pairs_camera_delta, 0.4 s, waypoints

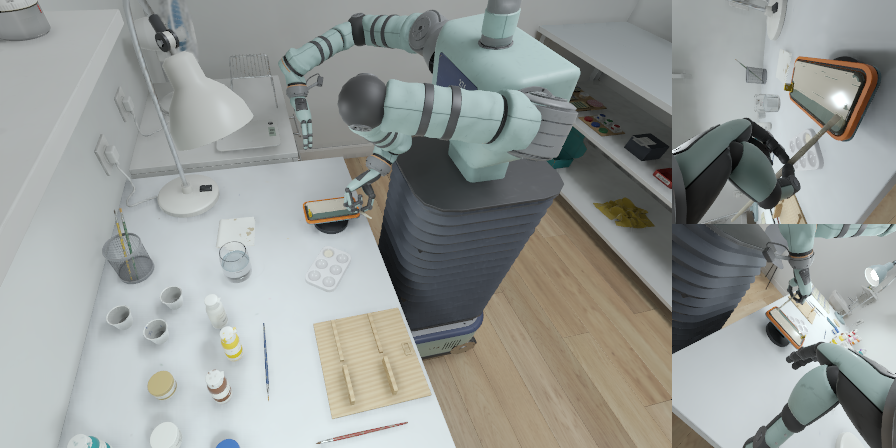R -93 -269 1104, -4 68 73, 22 72 -66, 81, tips 13 -16 101, 18 94 102, 3 95 103. L 61 -26 924, 9 97 21, 98 -13 17, 0, tips 15 -30 91, 16 -45 91, 5 -38 54. Base. Camera 756, 4 -68 -73

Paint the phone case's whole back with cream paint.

R: position x=+0 y=+0 z=+0 rotation rx=-0.3 ry=-0.2 rz=+0.1 thumb thumb_x=+0 thumb_y=+0 thumb_z=+0 index index_x=+0 index_y=+1 index_z=+0 middle middle_x=+0 middle_y=+0 middle_z=+0 | L: position x=-31 y=+5 z=-7 rotation rx=-1.5 ry=+1.6 rz=+1.1 grip=+1 thumb thumb_x=+0 thumb_y=-4 thumb_z=-1 index index_x=+1 index_y=+4 index_z=-3 middle middle_x=+0 middle_y=+0 middle_z=+0 | base forward=+0 left=+0 turn_left=+0.0
